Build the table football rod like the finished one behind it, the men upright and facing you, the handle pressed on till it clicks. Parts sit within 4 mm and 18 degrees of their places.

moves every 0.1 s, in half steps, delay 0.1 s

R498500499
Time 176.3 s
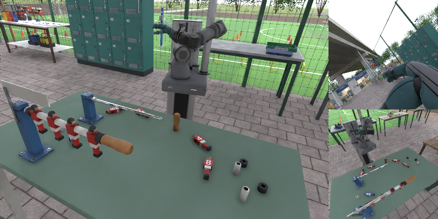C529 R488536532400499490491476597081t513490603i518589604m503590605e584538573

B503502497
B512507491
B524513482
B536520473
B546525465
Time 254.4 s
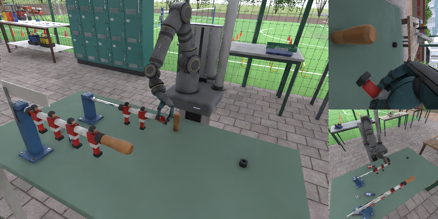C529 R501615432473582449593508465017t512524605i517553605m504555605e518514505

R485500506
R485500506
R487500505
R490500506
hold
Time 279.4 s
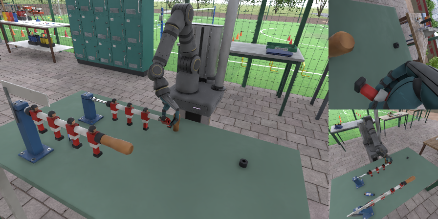C529 R507615428478593472592511462018t512521605i518551605m503553605e520515499

R485498506
R485498506
R485498506
R487500505
R487500505
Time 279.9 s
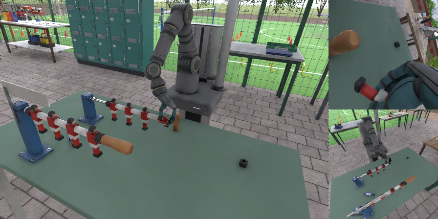C529 R504615430477593472592511462018t512521605i518551605m503553605e520515499

R487500505
R486500508
R486500508
R486500508
R485500506
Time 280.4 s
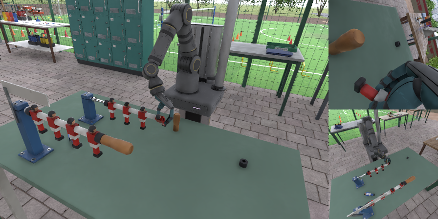C529 R501615431478593472592511462018t512521605i518551605m503553605e519515499

R485500506
R485500506
R489498504
hold
hold
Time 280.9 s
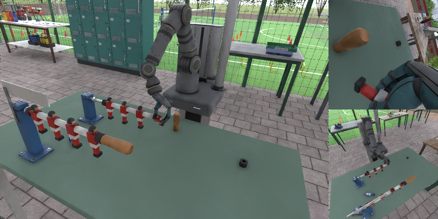C529 R498616432478593472592511462018t512521605i518551605m503553605e518516500

R498500501
hold
hold
Rt499505499i500497499m501497499
R496500500t500501500i500499500m500499500
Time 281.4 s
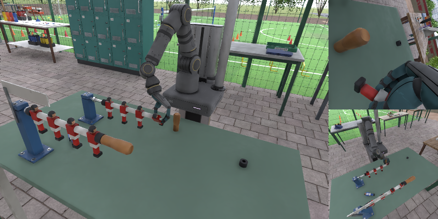C529 R498616433478593472592511462018t512521605i518551605m503553605e518516500

Rt500499500i500501500m500501500
Rt500499500i500502500m500502500
R497498502t500498500i500503500m500502500
R497498502t500497500i500503500m500503500
Rt500493500i500510500m500509500
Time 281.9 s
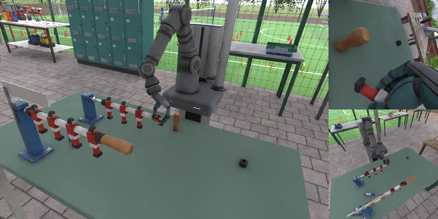C529 R498616433478593472592511462022t512519605i518553605m503555605e518516500

R499496503t501489500i500515500m500513500
R516480512504502495500t501492500
R542464517506502490500
R581458500510504485500
R612464470511504482500
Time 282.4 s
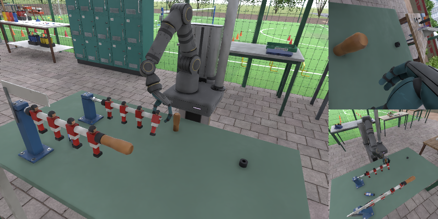C529 R500613434479594474592509461046t513509605i518568605m503568606e520514502

R633482442507504484500
R639498425503500489500t500501500
R637510417499498494500
R636516412495494496500
R635520410492494498500
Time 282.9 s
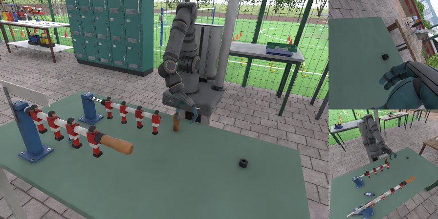C529 R527609423488597479592503460047t513509605i518569605m503569606e525514500

R635524410490492499500
R636524412490490499500e518536423
R636524415491486501500
R635524418489484502500
R631524422489482502500
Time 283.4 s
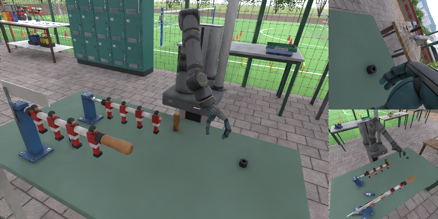C529 R556614404490596473594500466047t513510605i518569605m503569606e528520484

R617526435491484501500
R597530449494484501500
R561544474
R531560494
R507570508
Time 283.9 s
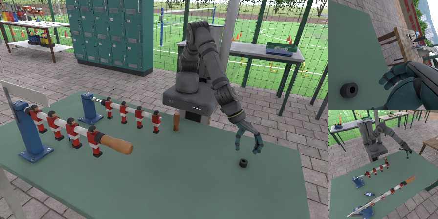C529 R580620391492594468597500477047t513510605i518569605m503569606e536531470

R500570512
R500564512
R502554511
R500534507
hold
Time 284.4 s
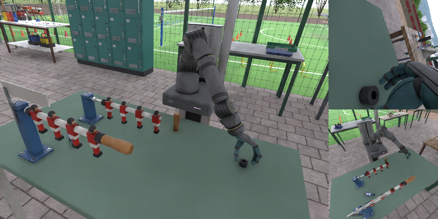C529 R581635392492594467597500478047t513510605i518569605m503569606e532539465

hold
R498500501
hold
hold
hold
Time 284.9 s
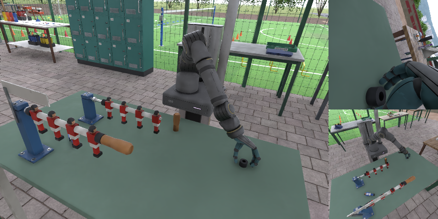C529 R581637393492594467597500477047t513510605i518569605m503569606e531540464

hold
Rt500505500i500495500m501495500
hold
Ri500495500m500494500
Rt500504500i500495500m500494500
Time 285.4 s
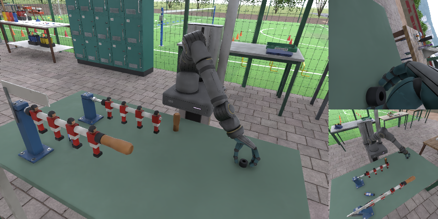C529 R581637393492594467597500478040t513513605i518566605m504566606e531540464

Rt500505500i500495500m500494500
Ri500495500m500494500
Rt500505500i500495500m500494500
Rt500505500i500495500m500494500
Rt500503500i500495500m500494500
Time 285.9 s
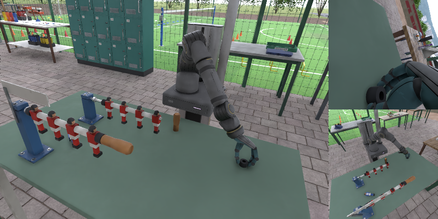C529 R581637393492594467597500478027t513518605i518559605m504557606e531540464

Rt500504499i500498499m500498499
Rt500511497i500495498m500498498
Rt501518495i499492497m500496497
R493494504501500506500t501518495i499490498m500495498
R485488506507500517500i499489497m500494498
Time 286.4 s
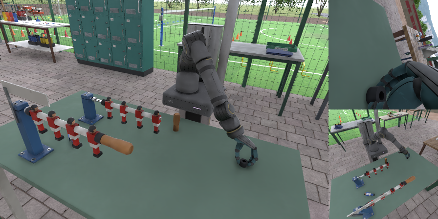C529 R581637393492594467597500478023t513520605i518557605m503555605e531540464

R467476515513500530500
R447464524519500542500
R423456531522502550500
R408452537525504555500e579466549
R396450539526506557500
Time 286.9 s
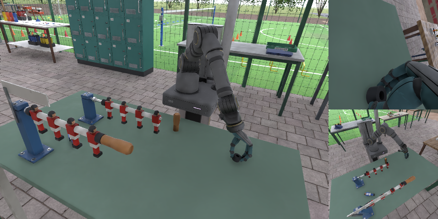C529 R573632397472593476595523479022t513521604i517557605m503555605e545533470

R390450541527506558500
R384452539528506560500
R381454538528506560500
R381456538528506560500
R381458538528506557500
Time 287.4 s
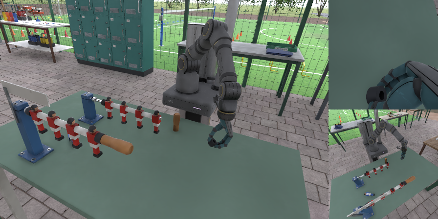C529 R549622406436576495576563484022t513521604i517557605m503555605e555529476

R383460537528504557500e526514497
R385464536528504557500
R389468536527502558500
R397474534526502557500
R410482531525502552500
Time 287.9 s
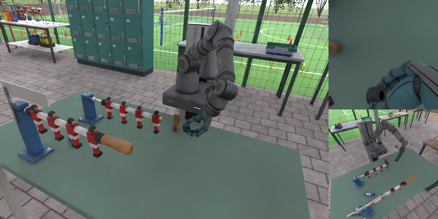C529 R524613414410543510543590498022t513521604i517557605m503555605e559532476

R423490526521502545500
R440498521517502537500
R456502516513500527500
R472506512508500518500
hold
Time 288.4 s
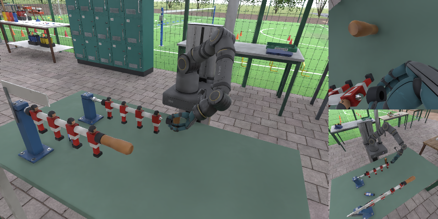C529 R508609420402511515513598512022t513521604i517557605m503555605e563538472

hold
hold
R497500502
R493500504501502502500
R489500504
R487500505503504501500
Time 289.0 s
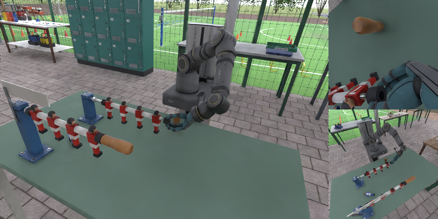C529 R507610421401507516509599514022t513521604i517557605m503555605e564539472

R485502506
R486502508
R486500508
R485498506
R485498506
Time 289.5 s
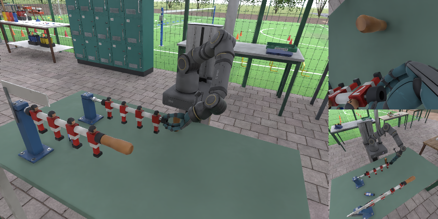C529 R504610422402506517509598515022t513521604i517557605m503555605e563540471

R485500506
R485500506
R485500506
R483500507
R484500509
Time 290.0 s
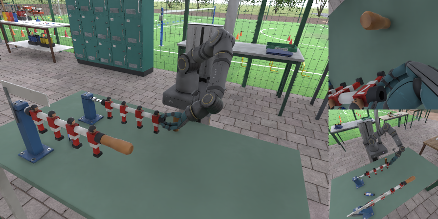C529 R501610424402506517509598515022t513521604i517557605m503555605e562539471

R484500509
R485500506
R485500506
R485500506e503502501
R485498506
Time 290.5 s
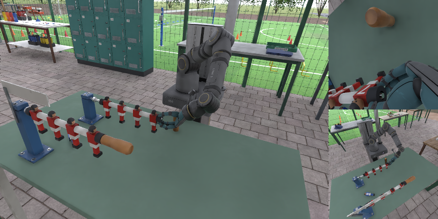C529 R499610425402506517509598515022t513521604i517557605m503555605e562538471

R487498505
hold
R495500503
hold
hold
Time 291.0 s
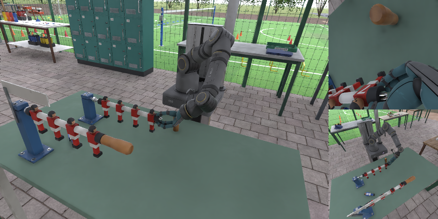C529 R497610426402506517509598515022t513521604i517557605m503555605e562538472

hold
Rt500508498i500494499m500497499
R496500500t500501500i500499500m500499500
R494500501t500499500i500501500m500501500
Rt500499500i500502500m500502500
R495498503t500499500i500502500m500503500
R495498503t500498500i500503500m500503500
Rt500492500i500508500m500510500
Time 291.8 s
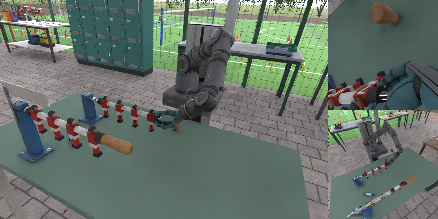C529 R496610426402506517509598515027t513518605i517559605m503557605e562538472

Rt500487500i500513500m500515500
R510496506494504490500t500490500
R527494510490508478500
R541490518483512463500m501503500
R546490524480516454500
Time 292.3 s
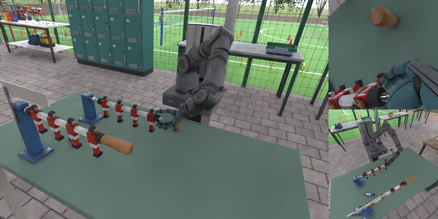C529 R498610427402511519514598512052t512507605i518572605m503572605e561535473

R539492528476518447500
R530496529477520444500
R518500524476520442500
R514502520478520441500
R513500518476518442500
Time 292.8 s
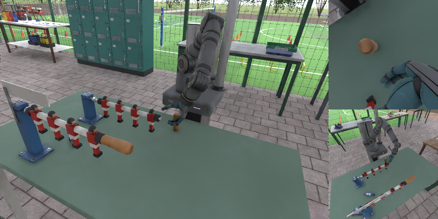C529 R506610433417549526549587493054t513506605i518572605m504573605e550522483

R513498518476518442500
R512496521474518443500
R512496525474518443500
R515492533474518446500
R514490540472520447500
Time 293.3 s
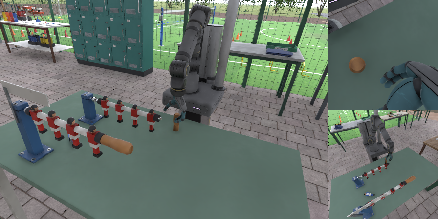C529 R511611437449583522577556470054t513506605i518573605m504573605e538516493

R513492543472520447500
R510494541472520447500
R505500529475518452500
R502506520479516459500
R501522513484510472500
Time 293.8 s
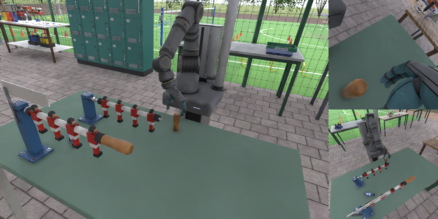C529 R515610445486599507586515451054t513506605i518573605m504573605e532512503

R503542512491506484500
R505558513496502493500e498514453
R507566512e500518447
R508568514
R505568513
